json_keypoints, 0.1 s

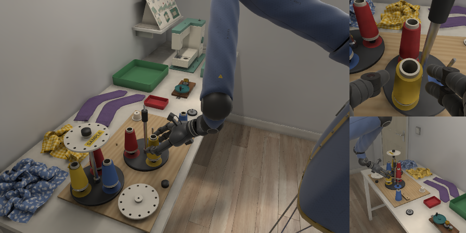R 671 146 874, 75 18 -63, 24 -97 1, 57, tips 0 -41 177, 15 39 178, -15 40 178. Base. Camera 223 684 1503, 45 -67 -58, -81 -58 4
{"arm": {"points": [580.6, 124.1, 949.4, 661.7, 183.3, 873.2, 680.3, 108.1, 874.0], "thumb": [0.0, -40.5, 176.6], "index": [15.2, 39.0, 178.0], "middle": [-15.2, 39.9, 178.5]}, "base": [0.0, 0.0, 0.000]}

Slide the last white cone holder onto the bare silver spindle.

{"arm": {"points": [561.7, 118.7, 958.9, 643.7, 174.4, 882.7, 660.6, 106.1, 883.4], "thumb": [0.0, -37.0, 176.6], "index": [15.2, 36.0, 178.0], "middle": [-15.2, 35.9, 178.5]}, "base": [0.0, 0.1, 0.000]}
